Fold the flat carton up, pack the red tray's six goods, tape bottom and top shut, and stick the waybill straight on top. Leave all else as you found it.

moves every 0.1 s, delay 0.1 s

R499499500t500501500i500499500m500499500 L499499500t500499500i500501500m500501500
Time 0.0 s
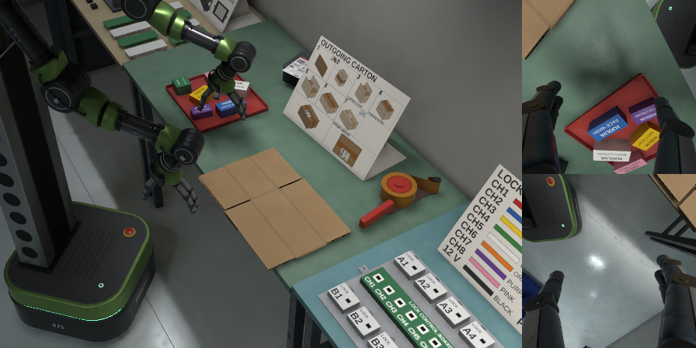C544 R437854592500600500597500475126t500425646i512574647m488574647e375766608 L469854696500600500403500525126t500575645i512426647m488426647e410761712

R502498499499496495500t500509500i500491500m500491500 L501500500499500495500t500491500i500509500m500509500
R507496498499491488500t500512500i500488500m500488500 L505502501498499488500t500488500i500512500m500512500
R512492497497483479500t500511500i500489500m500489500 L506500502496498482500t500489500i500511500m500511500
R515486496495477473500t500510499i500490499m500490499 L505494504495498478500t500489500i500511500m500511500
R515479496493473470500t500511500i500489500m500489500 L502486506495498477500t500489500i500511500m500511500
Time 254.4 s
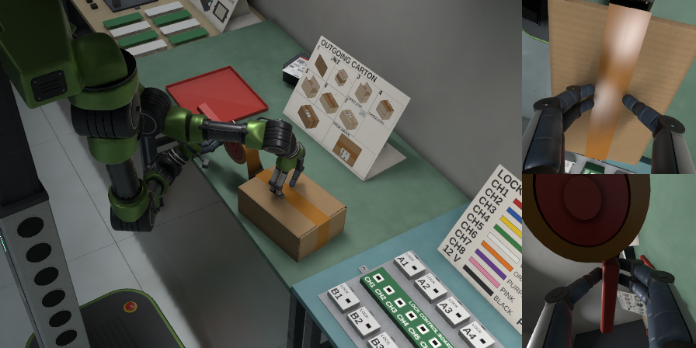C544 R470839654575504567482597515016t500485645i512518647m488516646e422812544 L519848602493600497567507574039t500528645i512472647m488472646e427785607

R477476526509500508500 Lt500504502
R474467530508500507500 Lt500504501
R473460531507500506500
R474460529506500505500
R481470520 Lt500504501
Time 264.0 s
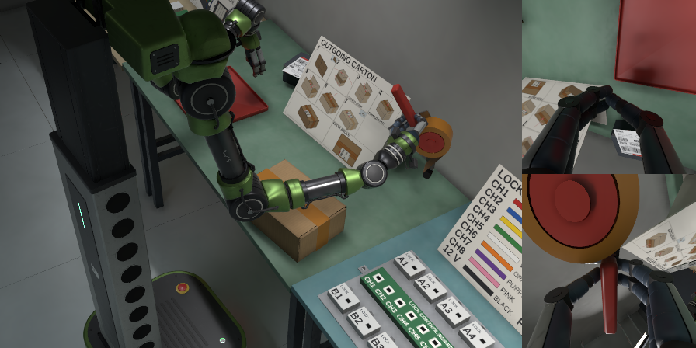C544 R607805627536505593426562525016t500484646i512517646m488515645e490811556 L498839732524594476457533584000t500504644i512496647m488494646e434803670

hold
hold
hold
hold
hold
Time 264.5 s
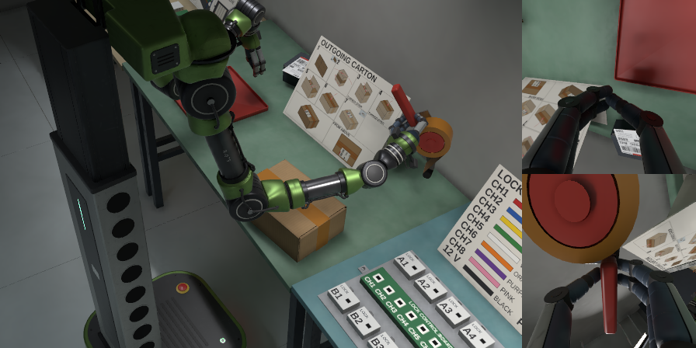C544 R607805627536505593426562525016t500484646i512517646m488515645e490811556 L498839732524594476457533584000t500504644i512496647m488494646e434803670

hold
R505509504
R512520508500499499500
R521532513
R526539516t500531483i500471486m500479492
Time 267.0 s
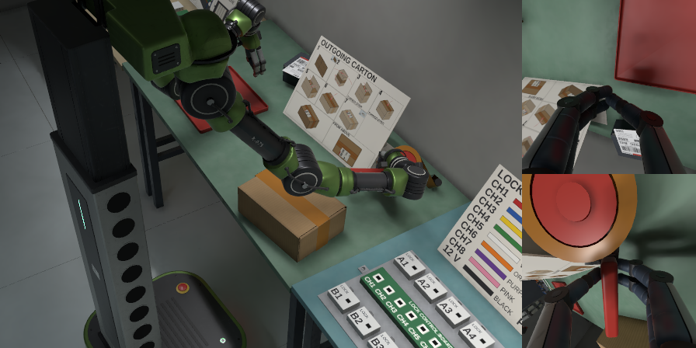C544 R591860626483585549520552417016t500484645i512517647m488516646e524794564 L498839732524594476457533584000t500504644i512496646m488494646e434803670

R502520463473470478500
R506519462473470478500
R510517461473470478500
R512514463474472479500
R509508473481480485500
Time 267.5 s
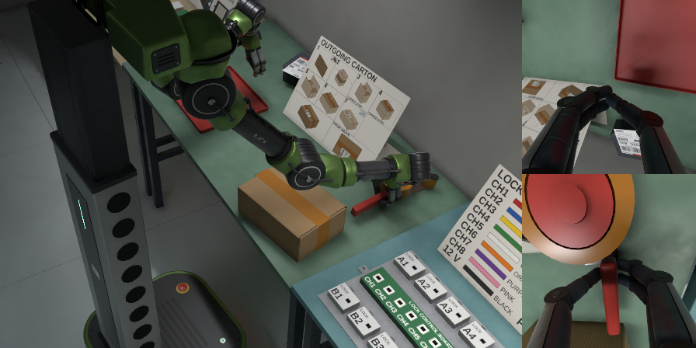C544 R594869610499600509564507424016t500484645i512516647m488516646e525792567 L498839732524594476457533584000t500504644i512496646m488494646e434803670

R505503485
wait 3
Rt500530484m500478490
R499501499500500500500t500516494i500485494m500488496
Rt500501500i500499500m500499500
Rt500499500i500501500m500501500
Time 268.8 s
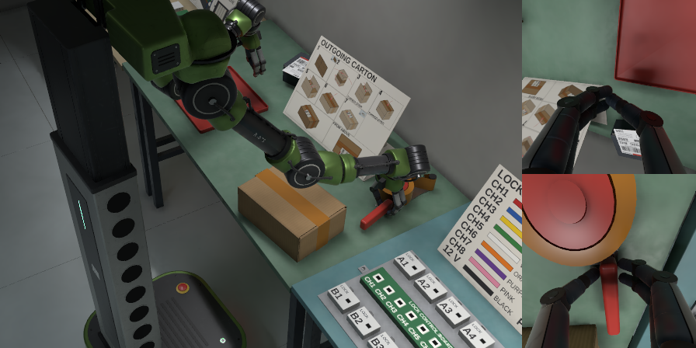C544 R595870606505600499572496430033t500475646i512525647m488524646e525793568 L498839732524594476457533584000t500504644i512496646m488494646e434803670

Rt500496500
Ri500501500
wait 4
R499494499501500500500
R499485499502500499500
R499474499505500498500
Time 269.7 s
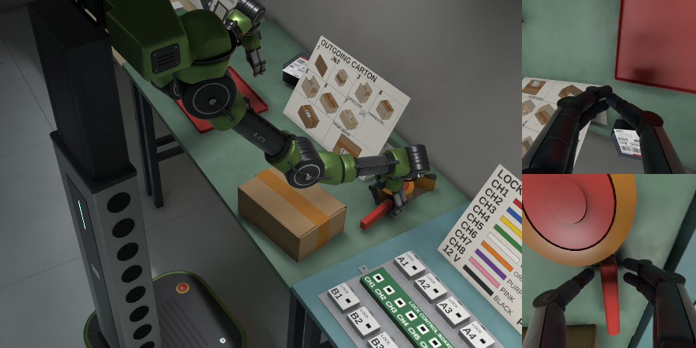C544 R595869606505600500572496430040t500470646i512528646m488528646e524793568 L498839732524594476457533584000t500504644i512496646m488494646e434803670

R498464499508500497500
R498457498509500496500
R498455498509501496500
R495462506507498494500
R489478520505493489500
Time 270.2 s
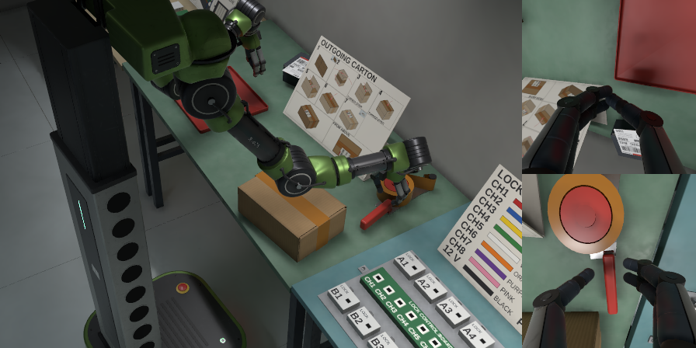C544 R595854606510599510571500430040t500470646i512528646m488528646e518798564 L498839732524594476457533584000t500504644i512496646m488494646e434803670

R479491537503487484500
R471498549502482479500
R466499556501478476500
R463498559501476473500
R462498559500475472500
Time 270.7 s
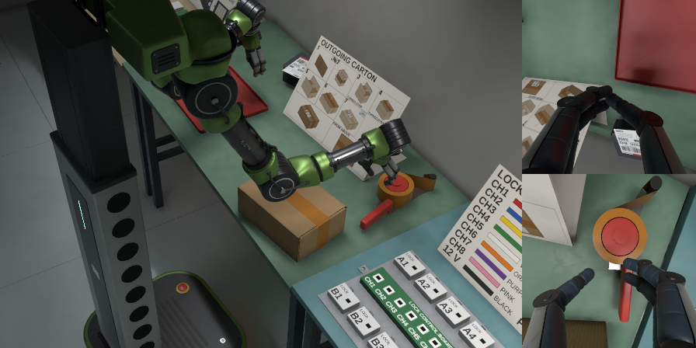C544 R587851623532593518582482446040t500470646i512528646m488528646e504805567 L498839732524594476457533584000t500504644i512496646m488494646e434803670

R461497559500475472500
R461496558499474472500
R461496558498474472500
R460495557497474472500
R459494557497474472500
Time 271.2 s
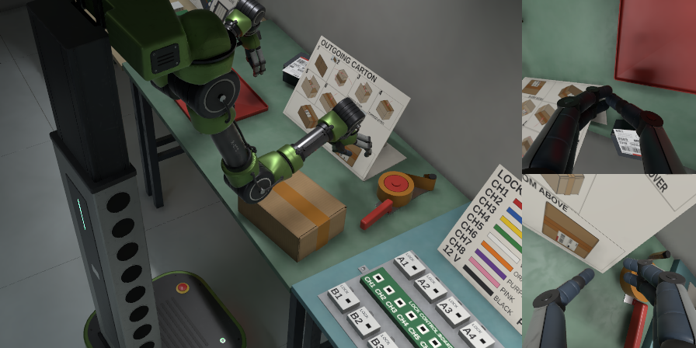C544 R572849648557576532582447478040t500470646i512528646m488528646e490809569 L498839732524594476457533584000t500504644i512496646m488494646e434803670

R459492556496474471500
R459491555496474471500
R459491554495474470500
R458491554495474470500
R460490551495476471500
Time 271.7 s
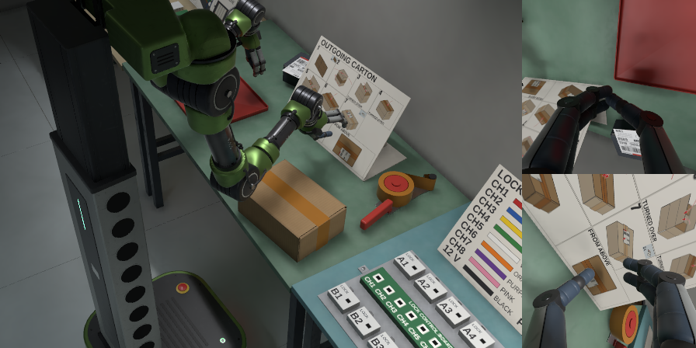C544 R556846672568552551556418509040t500471646i512528646m488528646e482810572 L498839732524594476457533584000t500504644i512496646m488494646e434803670

R463491545495479474500
R471492534496484481500
R482495519498490489500
hold
hold
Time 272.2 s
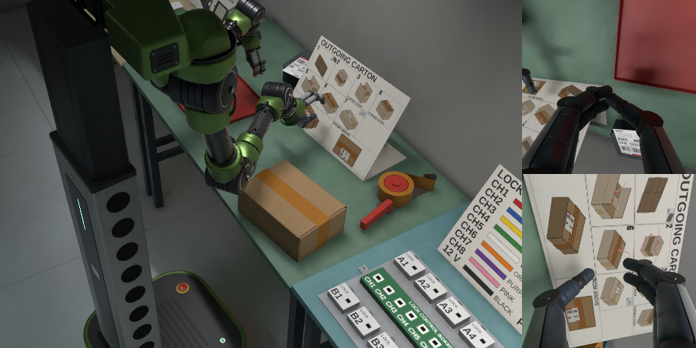C544 R544843688567536566525407525040t500470646i512528646m488528646e479809576 L498839732524594476457533584000t500504644i512496646m488494646e434803670

hold
hold
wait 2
R500499498 L500499498
hold
hold
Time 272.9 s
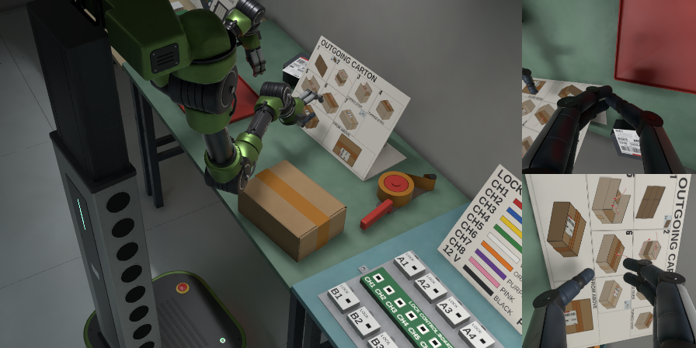C544 R544842688566535566525407525040t500470646i512528646m488528646e479809576 L498839732524594476457533584000t500504644i512496646m488494646e434803670

L500499498 B501503501
B502513505
B504527509
B506539513
B508549517
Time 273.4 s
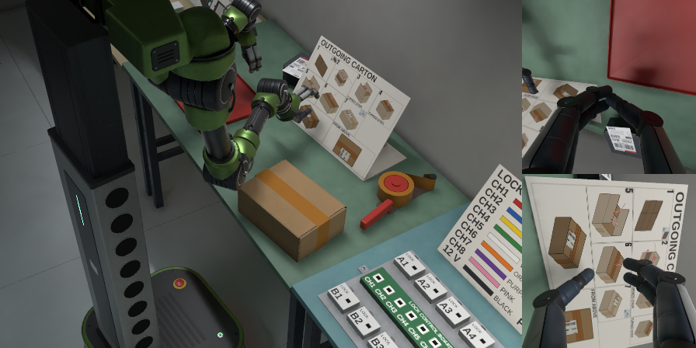C544 R538842699565535568525406525040t500470646i512528646m488528646e475809586 L490839741525594477454532583000t500504644i512496646m488494646e427803679

B509555519
Li500502499 B509556519
B508553518
R501499496 B507546517
B505536513
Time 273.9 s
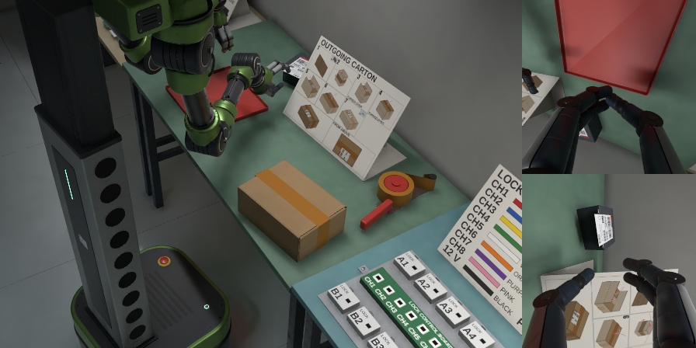C544 R515843734560536572523407527040t500470646i512528646m488528646e461809615 L465839773527594478449533579000t500504644i512496646m488494646e407803705

B503523508
B502510504
hold
hold
hold
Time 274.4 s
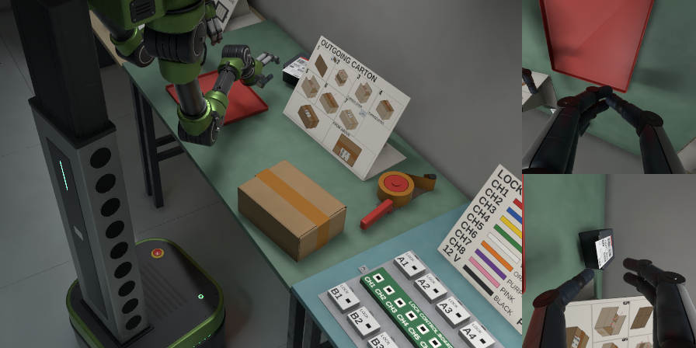C544 R511843740559535573523407527040t500470646i512528646m488528646e458809621 L460839778527594479448533579000t500504644i512496646m488494646e403803710

hold
hold
hold
L500499499
hold
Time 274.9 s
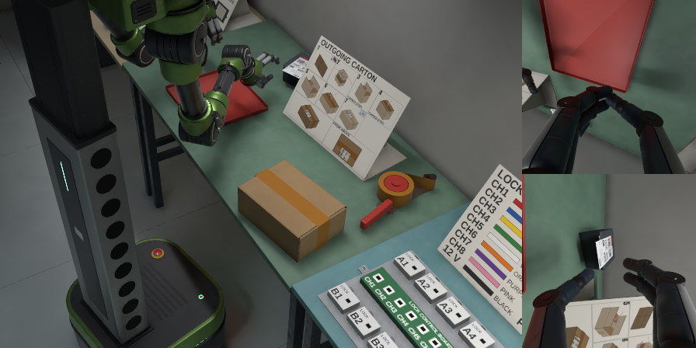C544 R510843741559536573522407528040t500470646i512528646m488528646e458809622 L459839779527594479448533579000t500504644i512496646m488494646e403803710

hold
hold
hold
hold
R511509508 L500499498
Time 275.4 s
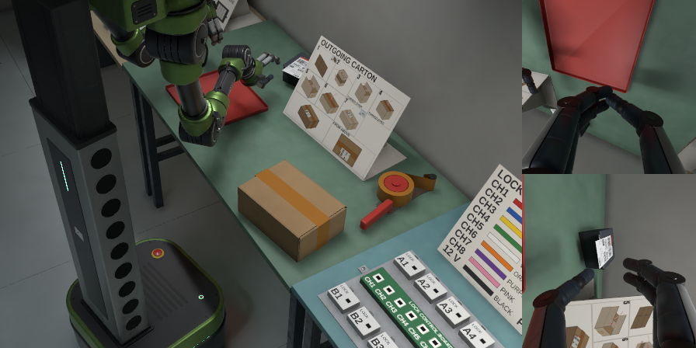C544 R511843741559536573522407528040t500470646i512528646m488528646e458809621 L460839779527594479448533579000t500504644i512496646m488494646e403803710

R522518517 L501499497
R532526524 L502499497
R532527525
R524519517 L501499498
R512510508 L500499498
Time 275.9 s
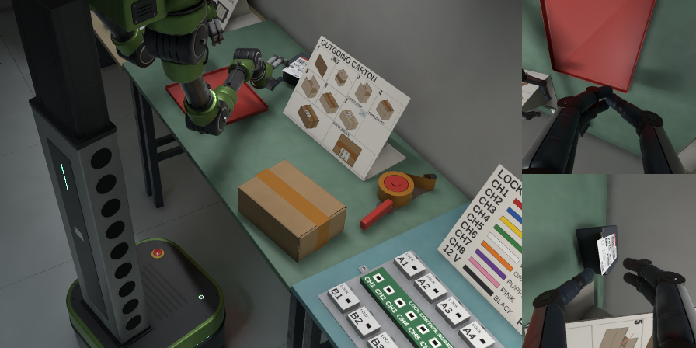C544 R522852749559535573522406528040t500470646i512528646m488528646e464805632 L460839779527594479448533579000t500504644i512496646m488494646e403803710

R504503501
hold
hold
hold
R502510506t500505500i500496500m500495500 Li500501500
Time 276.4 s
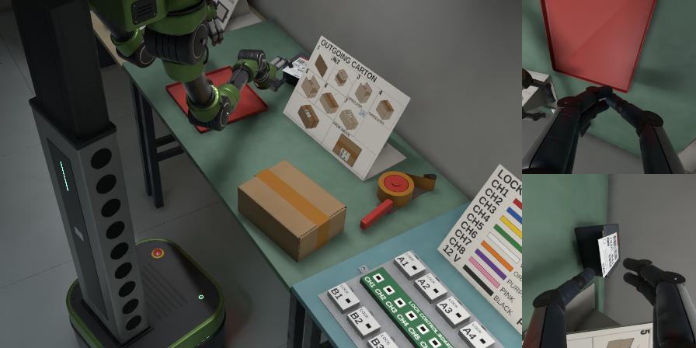C544 R522852750559535573522406528040t500470646i512528646m488528646e464804633 L460839778527594479448533579000t500504644i512496646m488494646e403803710

R504519511
R507519515t500505500i500496500m500495500
R509512515t500504500i500496500m500496500
R511505514t500507498i500495499m500495499
R511503513t500502500i500498500m500499500
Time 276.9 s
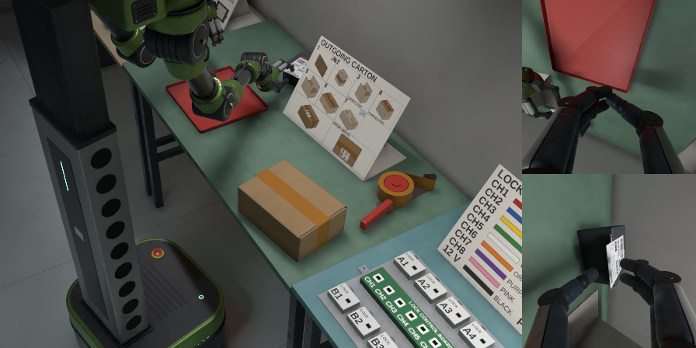C544 R525858755559535573522406527027t500478645i512522646m488521646e467799641 L460839778527594479448533579000t500504644i512496647m488494646e403803710

R508501509t500506498i500496499m500496499
Rt500498501i500500501m500501501
hold
hold
Rm500501500 Li500502499
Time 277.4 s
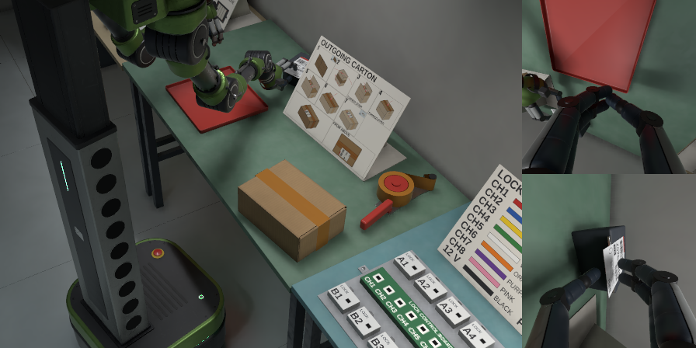C544 R527859758559535573522406528026t500478646i512521647m488521647e469797645 L460839778527594479448533579000t500504644i512496646m488494646e403803710

hold
Rt500505500i500495500m500494500
Rm500495500
Rt500505500i500494500m500495500
Rt500505500i500494500m500494500
Rt500505500i500494500m500494500
Rt500505500i500494500m500494500
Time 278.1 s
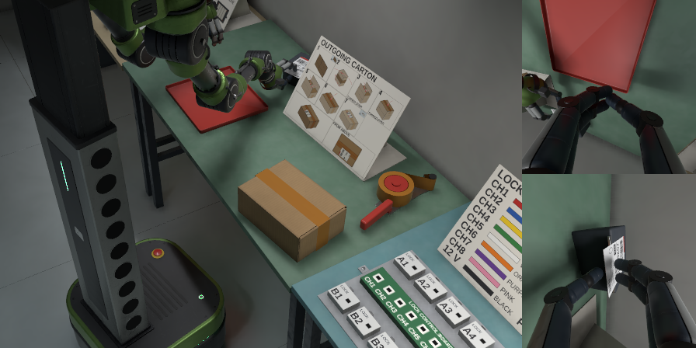C544 R527859758559535573522407528013t500485646i512514647m488514647e469797645 L460839778527594479448533579000t500504644i512496646m488494646e403803710

Rt500505500i500494500m500494500
Rt500505500i500494500m500494500
Rt500505500i500494500m500494500
Rt500501499i500498499m500498499
Rt500505497i500496497m500496497
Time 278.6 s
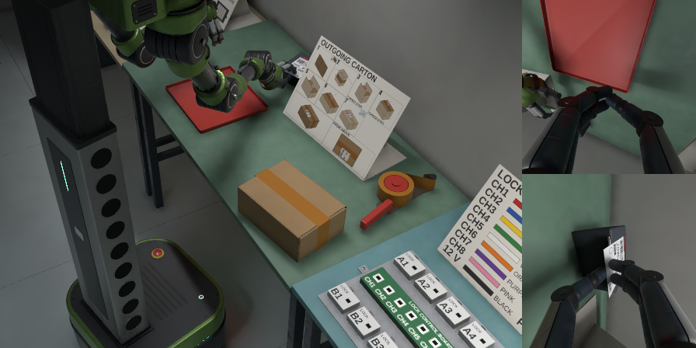C544 R527859758559535573522407528000t500490646i512507648m488507648e469797645 L460839778527594479448533579000t500504644i512496646m488494646e403803710

Rt500509495i500493496m500493496
Rt500511495i500492496m500492496
hold
Rt500509496
hold
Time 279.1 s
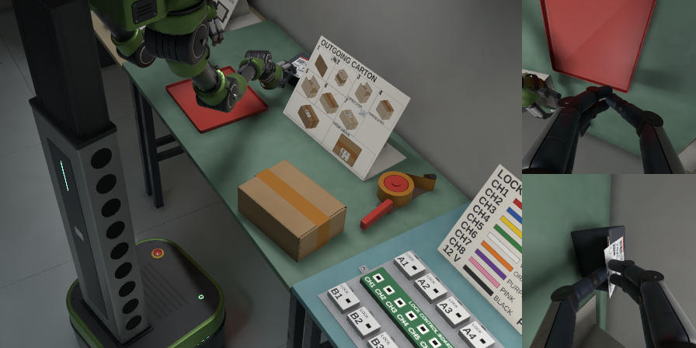C544 R527859758559535573522406527000t500492645i512507646m488507646e469797645 L460839778527594479448533579000t500504644i512496646m488494646e403803710

hold
hold
hold
hold
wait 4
R498498496
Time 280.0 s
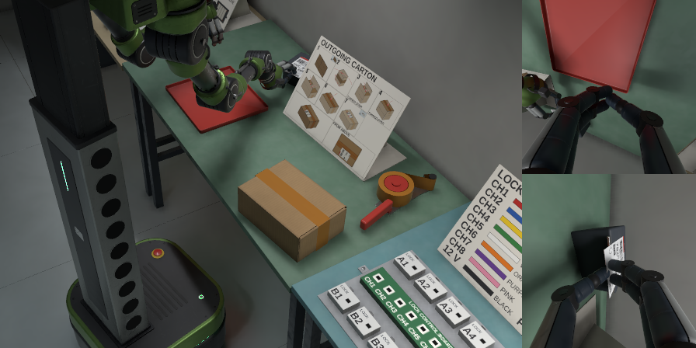C544 R527859758559535573522406527000t500492644i512507646m488507646e469797645 L460839778527594479448533579000t500504644i512496646m488494646e403803710

R496497493
R493495489
R489494485
R487487484
R489481485
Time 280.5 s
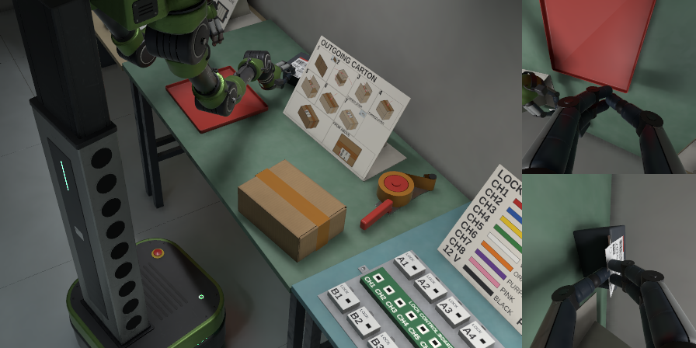C544 R525858755559536573522407528000t500493644i512507646m488507646e467800640 L460839778527594479448533579000t500504644i512496646m488494646e403804710

R490473487
R491464488
R490454487
R488445484
R489449485
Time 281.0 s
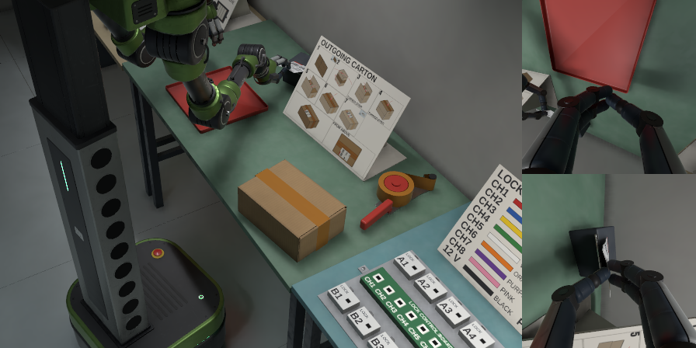C544 R521845750559536573523407528000t500493644i512506646m488506646e463805632 L460839778527594479448533579000t500504644i512496646m488494646e403803710

R493466490
hold
hold
hold
hold
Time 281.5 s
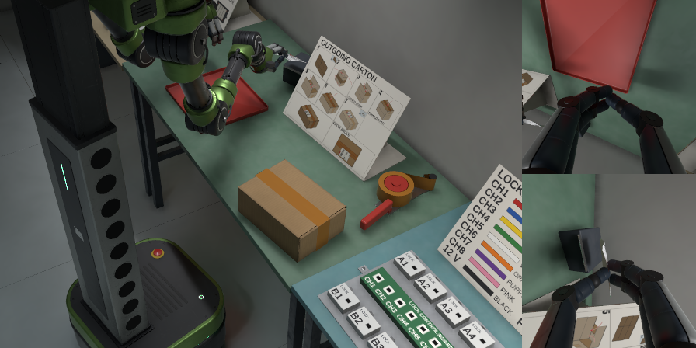C544 R519834747559536573522407528000t500493644i512506646m488506646e462806630 L460839778527594479448533579000t500504644i512496646m488494646e403803710

hold
hold
hold
hold
R499499499
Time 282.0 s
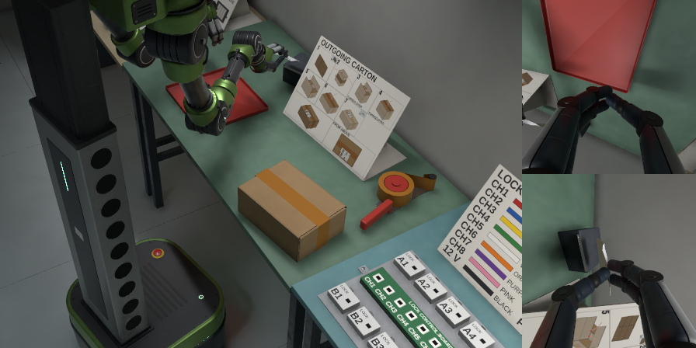C544 R519834747559536573522407528000t500493644i512506646m488506646e462806630 L460839778527594479448533579000t500504644i512496646m488494646e403803710

hold
hold
R490498499496490500500 L500501499
R480499500492480501500 L500504499
R471502502489468503500 L500507499
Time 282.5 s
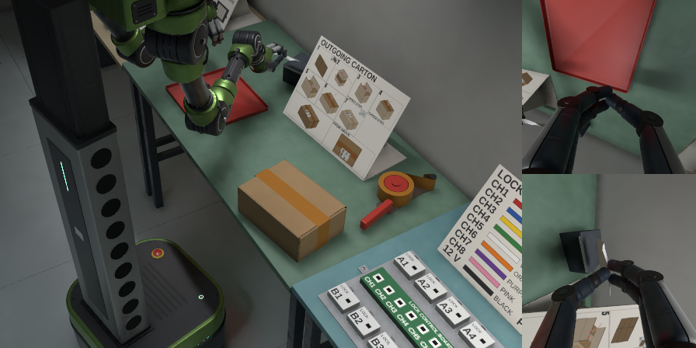C544 R516834748552538576520408533000t500493644i512506646m488506646e462806629 L460840778527594479448533579000t500504644i512496646m488494646e403803710

R466506504489460504500 L500509499
R466511507491454505500 L500510499
R466515508495452505500 L500511499
R469517507499451505500 L499511499
R470515506502451505500 L499511499
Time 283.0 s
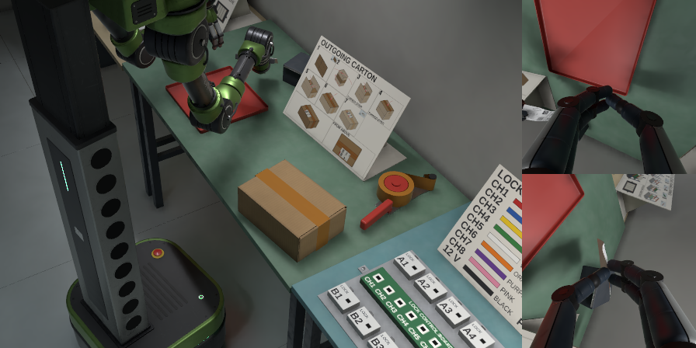C544 R501839751498549587499413549000t500493644i512506646m488506646e467804632 L460844778527594479448533579000t500504644i512496646m488494646e402804709

R470514504505451504500 L499510499
R470512502507452504500 L500510499
R473510500509457503500 L500509499499500500500
R477508499509463503500 L500508499
R485504498507475502500 Li500501499
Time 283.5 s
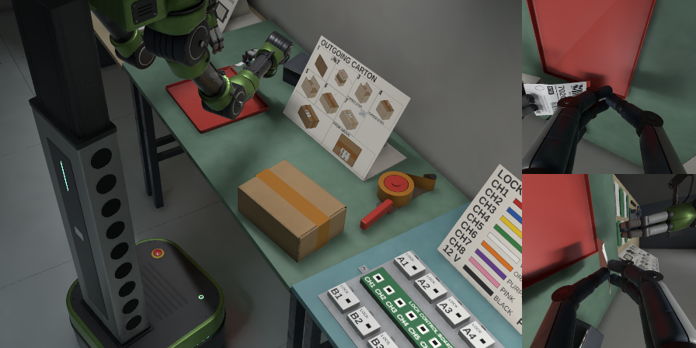C544 R488844753443540572476408532000t500493644i512506646m488506646e476797642 L460848779527594478448533578000t500504644i512496646m488494646e402804709

L499502499
R497500497
hold
hold
hold
